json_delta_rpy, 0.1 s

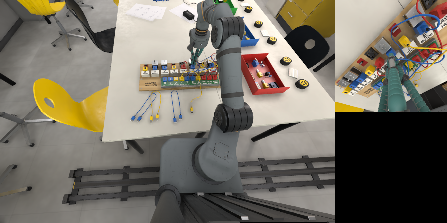R 678 -1 79, 1 1 -100, 6 -100 -1, 11. Base. Head 0 63. Camera 2 168 699, 45 0 -89, 0 -100 0

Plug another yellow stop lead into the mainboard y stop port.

{"arm": {"grip": 0.10}}
